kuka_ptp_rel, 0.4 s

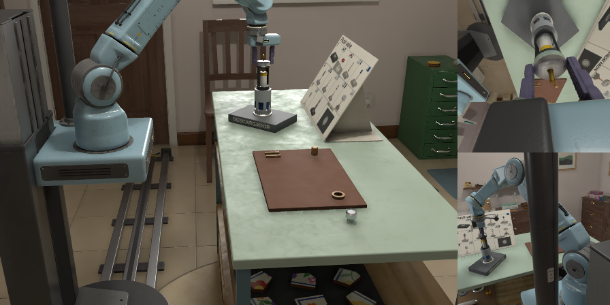R joints -27 40 15 82 -31 71 -77, 533 341 220, 0 0 -100, 98 20 0, 47. Torso joints 539. Base. Camera 328 -1369 612, 6 92 -39, 100 -7 -1

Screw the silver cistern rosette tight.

PTP_REL {A1 -5.51, A2 0.88, A3 -7.57, A4 -2.58, A5 5.24, A6 0.89, A7 29.79}
GRIP(46.4)
